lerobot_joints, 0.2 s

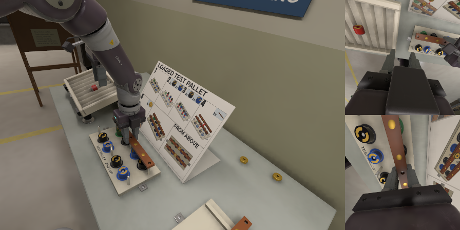R joints -21 61 12 74 0 32 111, 506 -16 70, 0 0 -100, 100 0 0, 26. L joints -1 22 36 80 0 41 1, 482 184 215, 0 0 -100, 0 -100 0, 40. Torso joints 853. Base. Camera 311 -454 514, 54 62 -57, 80 -59 11
{"right_j1.pos": -21.2, "right_j2.pos": 61.2, "right_j3.pos": 12.4, "right_j4.pos": 74.0, "right_j5.pos": 0.2, "right_j6.pos": 32.2, "right_j7.pos": 111.2, "right_grip.pos": 27, "left_j1.pos": -0.9, "left_j2.pos": 21.7, "left_j3.pos": 36.4, "left_j4.pos": 80.2, "left_j5.pos": -0.2, "left_j6.pos": 41.3, "left_j7.pos": 1.2, "left_grip.pos": 43, "t1.pos": 853.4, "forward.pos": 0.0, "left.pos": 0.0, "turn_left.pos": 0.0}

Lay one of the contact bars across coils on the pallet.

{"right_j1.pos": -21.1, "right_j2.pos": 62.2, "right_j3.pos": 12.5, "right_j4.pos": 73.3, "right_j5.pos": 0.2, "right_j6.pos": 31.8, "right_j7.pos": 111.1, "right_grip.pos": 0, "left_j1.pos": -0.9, "left_j2.pos": 21.7, "left_j3.pos": 36.4, "left_j4.pos": 80.2, "left_j5.pos": -0.2, "left_j6.pos": 41.3, "left_j7.pos": 1.2, "left_grip.pos": 43, "t1.pos": 853.4, "forward.pos": 0.0, "left.pos": -0.1, "turn_left.pos": 0.0}
